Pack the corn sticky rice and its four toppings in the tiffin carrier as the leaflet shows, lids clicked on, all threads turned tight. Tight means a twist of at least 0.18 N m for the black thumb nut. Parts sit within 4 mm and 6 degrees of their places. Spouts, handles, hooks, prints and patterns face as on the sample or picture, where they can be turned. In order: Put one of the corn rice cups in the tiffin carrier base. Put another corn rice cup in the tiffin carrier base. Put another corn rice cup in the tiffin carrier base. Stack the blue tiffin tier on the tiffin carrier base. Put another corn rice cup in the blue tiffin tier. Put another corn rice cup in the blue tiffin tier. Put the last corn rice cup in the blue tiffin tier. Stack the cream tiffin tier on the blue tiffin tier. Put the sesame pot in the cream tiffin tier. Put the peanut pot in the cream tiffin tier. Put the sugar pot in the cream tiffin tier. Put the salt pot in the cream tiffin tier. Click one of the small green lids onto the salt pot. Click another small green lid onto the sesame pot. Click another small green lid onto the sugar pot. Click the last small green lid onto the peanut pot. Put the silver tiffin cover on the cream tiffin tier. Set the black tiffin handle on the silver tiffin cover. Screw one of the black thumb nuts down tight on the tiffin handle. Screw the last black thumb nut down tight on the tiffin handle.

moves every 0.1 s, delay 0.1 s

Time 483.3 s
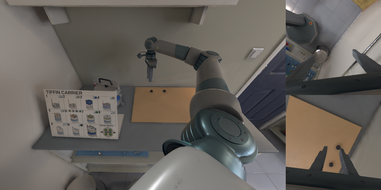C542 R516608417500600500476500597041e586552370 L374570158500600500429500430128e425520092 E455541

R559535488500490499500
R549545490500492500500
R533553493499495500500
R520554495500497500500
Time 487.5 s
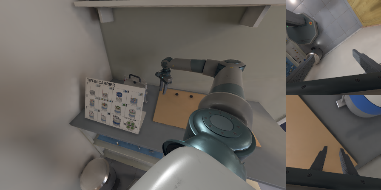C542 R544637413500600500456500590041e606557357 L374570158500600500429500430128e425520092 E455541

R542499505500479500500
R545499505500478500500
R545499505500477500500
R546499504500477500500
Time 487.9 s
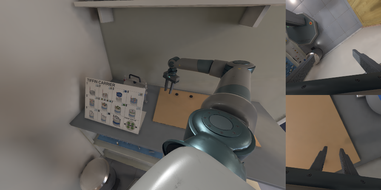C542 R557637414500600500436500577041e611556352 L374570158500600500429500430128e425520092 E455541

R546499504500477500500
R543499504501479500500
R538498504501481500500
R529499503501485500500
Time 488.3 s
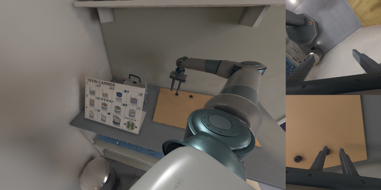C542 R570637416500600500421500561041e617555347 L374570158500600500429500430128e425520092 E455541

R520499502500490500500
R511499501500494500500
hold
hold
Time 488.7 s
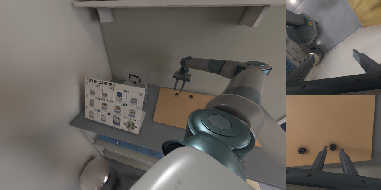C542 R578637417499600500413499549041e619554344 L374570158500600500429500430128e425520092 E455541

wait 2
R500505499
R500511499500500499500
R500521499
R500526499500501499500
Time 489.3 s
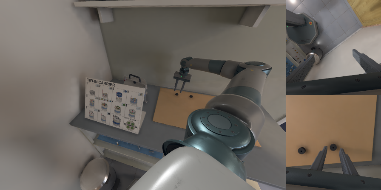C542 R579638417500600500412500548041e619554344 L374570158500600500429500430128e425520092 E455541

R500524499
R500519499
R500510499
hold
